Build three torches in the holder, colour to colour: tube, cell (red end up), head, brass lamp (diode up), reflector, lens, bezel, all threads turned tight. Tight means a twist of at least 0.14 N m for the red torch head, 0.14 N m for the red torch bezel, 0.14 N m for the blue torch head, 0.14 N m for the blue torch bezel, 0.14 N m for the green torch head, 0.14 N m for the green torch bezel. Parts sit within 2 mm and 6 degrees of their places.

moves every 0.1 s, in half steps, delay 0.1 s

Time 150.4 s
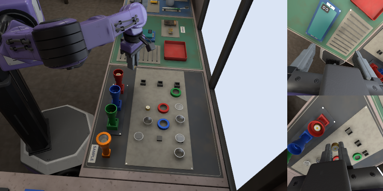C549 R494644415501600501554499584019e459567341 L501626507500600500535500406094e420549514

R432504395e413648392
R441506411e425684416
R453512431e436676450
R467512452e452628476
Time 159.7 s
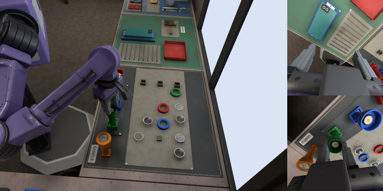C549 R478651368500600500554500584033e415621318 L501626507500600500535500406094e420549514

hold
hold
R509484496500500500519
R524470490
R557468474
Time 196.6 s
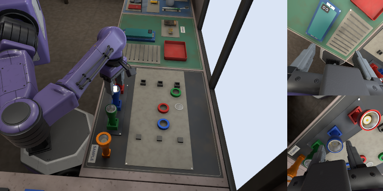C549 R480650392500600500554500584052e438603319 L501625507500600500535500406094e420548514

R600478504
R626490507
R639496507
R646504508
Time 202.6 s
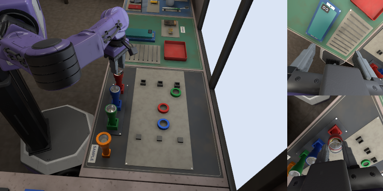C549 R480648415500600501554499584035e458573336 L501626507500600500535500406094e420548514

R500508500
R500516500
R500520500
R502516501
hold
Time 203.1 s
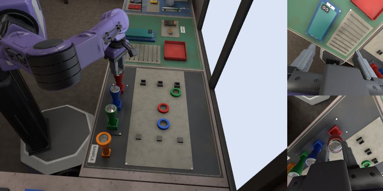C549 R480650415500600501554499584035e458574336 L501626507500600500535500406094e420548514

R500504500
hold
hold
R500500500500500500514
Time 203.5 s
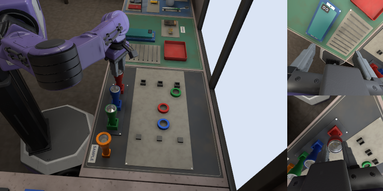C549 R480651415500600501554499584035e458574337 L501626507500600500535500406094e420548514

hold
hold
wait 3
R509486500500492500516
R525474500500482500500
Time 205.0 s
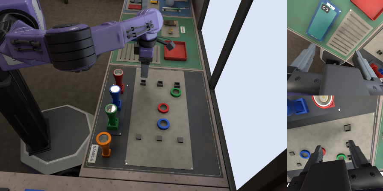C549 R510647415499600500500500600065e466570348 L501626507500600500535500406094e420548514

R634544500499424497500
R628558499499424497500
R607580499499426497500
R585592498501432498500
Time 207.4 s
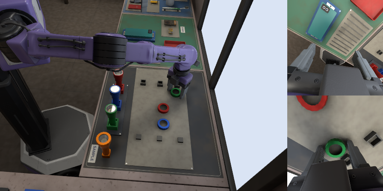C549 R544680414500600500426500568047e481590371 L501626507500600500535500406094e420548514

R500500500500500500494
R500496500500498500500
R499480502500494500500
R497456501500488500500
R491422495500470500500
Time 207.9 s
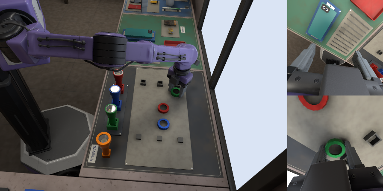C549 R545678414500600500425500566047e481590371 L501626507500600500535500406094e420548514

R483396489500452500500
R467380477500436500500
R451380464499428502500
R429392450499424502500
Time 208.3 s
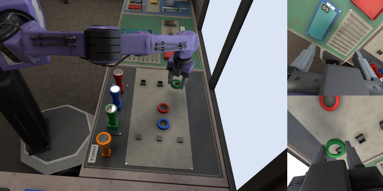C549 R542662412501600501410501544047e478581366 L501626507500600500535500406094e420548514

R413410437499424502500
R398432429499424502500
R388450421499424502500
R383470418498424504500
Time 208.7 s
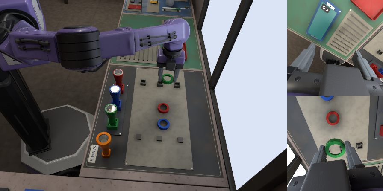C549 R528647402501600501400501503047e468573349 L501626507500600500535500406094e420549514

R381482418498424504500
R379494417498424504500
R378498418498422504500e398634395
R378502423499422502500e397692417
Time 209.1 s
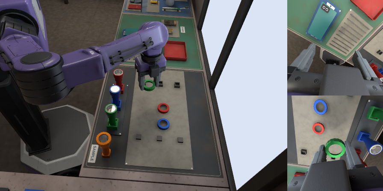C549 R509644388501600500408501461047e452578330 L501626507500600500535500406094e420549514

R379504425499422502500e390700443
R383504423499426502500e379662464
R388504421496432503500e375610478
R406506429495444502500e386558484
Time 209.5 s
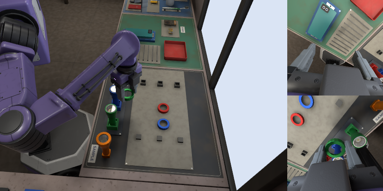C549 R489644376501600502434502425047e434608318 L501626507500600500535500406094e420549514

R429508446496458503500e409524487
R458508468496474503500e444502490
R479506484
hold
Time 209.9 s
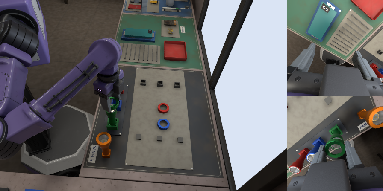C549 R479645368501600500452501412047e418616316 L500625507500600500535500406094e420549514

hold
hold
hold
R500508500
R499516502e492500498
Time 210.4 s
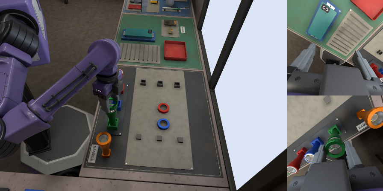C549 R478646367500600499454499411047e417615316 L501625507500600500535500406094e420549514

R499522502e490496497
R499522502501500498500e489496499
R499524502
R499524502
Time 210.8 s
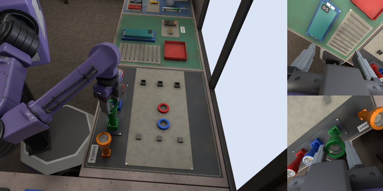C549 R478649368500600500454500411047e416615316 L501625507500600500535500406094e420549514

R499518502
hold
hold
hold
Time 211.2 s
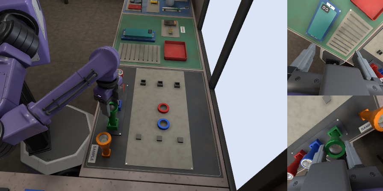C549 R478652368500600500454500411047e414616316 L501626507500600500535500406094e420549514

hold
R500500500500544500500
R500500500500590500500
R500500500500626500500
R500500500500638500500e504538514
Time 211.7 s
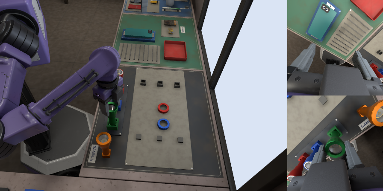C549 R478652368500600500438500422047e415617316 L501625507500600500535500406094e420549514

R500502500500640500500
R500502500500642500500
R500502500500642500500
R500502500500642500500
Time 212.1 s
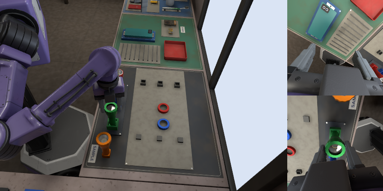C549 R478652368500600500401500489047e415623318 L501625507500600500535500406094e420548514

R500502500500642500500e502520508
R500502500500642500500e501508503
R500502500500642500500
R500502500500642500500e499502502
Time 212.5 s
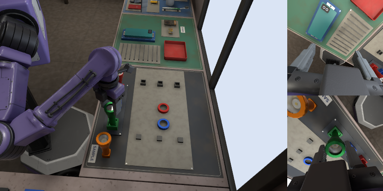C549 R478652368500600500418500557047e416626320 L501626507500600500535500406094e420549514

R500502500500642500500e498500499
R500502500500642500500e498496499
R500502500500642500500e498500499
R500502500500642500500e500500500
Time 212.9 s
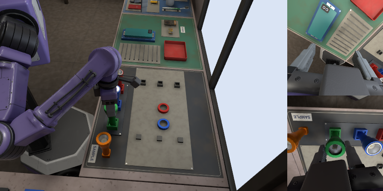C549 R478652368500600500494500600047e415627320 L501625507500600500535500406094e420549514

R500502500500642500500e500500500
R500502500500642500500e500500500
R500502500500642500500e499502502
R500502500500644500500e499502502
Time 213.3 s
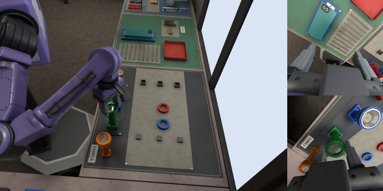C549 R478652368500600500568500573047e415627320 L501626507500600500535500406094e420549514

R500502500500644500500e500500500
R500502500500642500500e500502500
R500502500500642500500e500502500
R500502500500642500500e499500502
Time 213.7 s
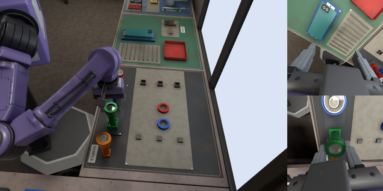C549 R478652368500600500600500500047e415627320 L500626507500600500535500406094e420549514

R500502500500642500500e499502502
R500502500500642500500e499502502
R500502500500642500500
R500502500500644500500
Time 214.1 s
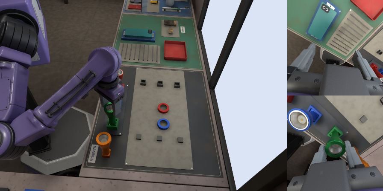C549 R478652368500600500569500428047e415627320 L501625507500600500535500406094e420549514

R500502500500644500500
R500502500500636500500
R500502500500598500500
hold
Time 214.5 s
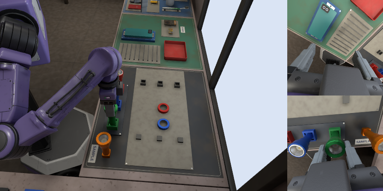C549 R478652368500600500496500400047e416631322 L501626507500600500535500406094e420549514

hold
hold
hold
hold
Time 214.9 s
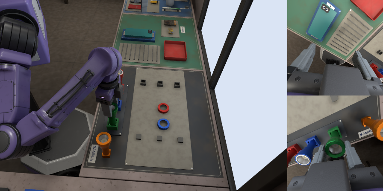C549 R478652368500600500473500404047e416633323 L501625507500600500535500406094e420549514

R500502500500454500510
R500502500500408500508
R500500500500372500500
R500498500500360500500
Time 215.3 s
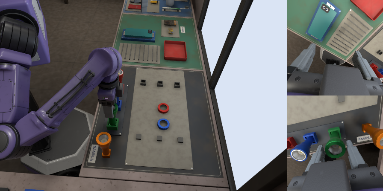C549 R478653368500600500501500400055e416632323 L501626507500600500535500406094e420549514

R500498500500358500500
R500500500500358500500
R500500500500358500500
R500500500500356500500
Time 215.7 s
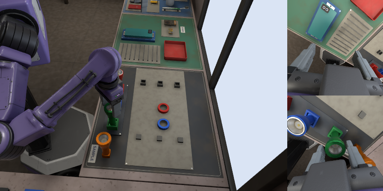C549 R478652368500600500573500432055e415626319 L501625507500600500535500406094e420549514

R499500502500356500500
R499500502500356500500
R500500500500358500500
R500498500500358500500
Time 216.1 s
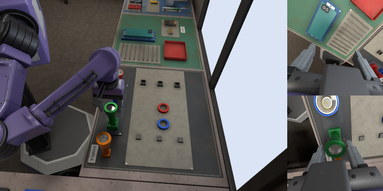C549 R478653368500600500600500507055e415620317 L501625507500600500535500406094e420549514

R500498500500358500500
R500500500500356500500
R500500500500356500500
R500500500500356500500
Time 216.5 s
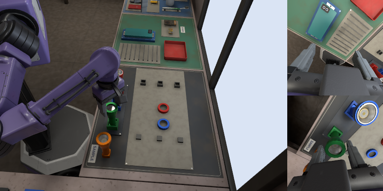C549 R478652368500600500563500578055e414614315 L501626507500600500535500406094e420549514

R500500500500356500500
R500500500500356500500
R500500500500356500500
R500500500500356500500
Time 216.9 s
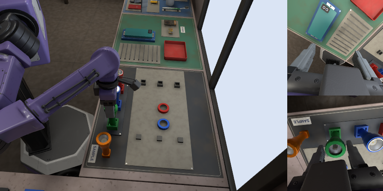C549 R478653368500600500486500599055e414609314 L501626507500600500535500406094e420549514

R500500500500358500500
R500498500500358500500
R500498500500356500500
R497500501500356500500
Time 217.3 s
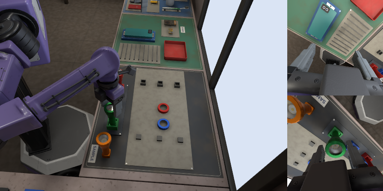C549 R478652368500600500419501558055e414606314 L501626507500600500535500406094e420549514

R500500500500356500500
R500500500500356500500
R500500500500356500500
R499500502499356502500
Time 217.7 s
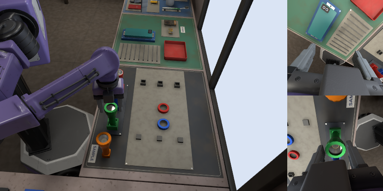C549 R478652368501600500402501480055e414603313 L501625507500600500535500406094e420549514

R500500500499356502500
R500500500499356502500
R500500500500356500500
R500500500500364500500
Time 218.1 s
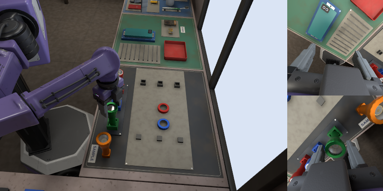C549 R478653368500600500448500415055e414600313 L501626507500600500535500406094e420549514

R498500499500402500500
R500498500500446500500
hold
hold
